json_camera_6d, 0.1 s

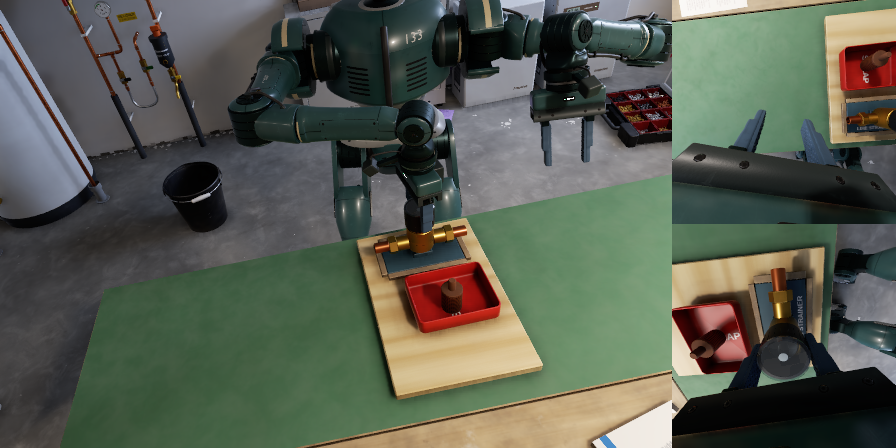R 164 -17 959, 14 73 67, -27 -62 74, 57. L 410 -120 870, 18 91 38, -96 8 28, 50. Base. Camera 777, -14 -73 -67
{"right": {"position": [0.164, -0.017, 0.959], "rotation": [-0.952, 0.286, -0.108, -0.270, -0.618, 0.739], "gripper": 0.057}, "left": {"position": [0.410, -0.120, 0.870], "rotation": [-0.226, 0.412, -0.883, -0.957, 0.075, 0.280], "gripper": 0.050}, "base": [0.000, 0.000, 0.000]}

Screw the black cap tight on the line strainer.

{"right": {"position": [0.164, -0.016, 0.960], "rotation": [-0.964, -0.052, 0.260, 0.224, -0.684, 0.694], "gripper": 0.045}, "left": {"position": [0.410, -0.120, 0.870], "rotation": [-0.226, 0.412, -0.883, -0.957, 0.075, 0.280], "gripper": 0.050}, "base": [0.000, 0.000, 0.000]}
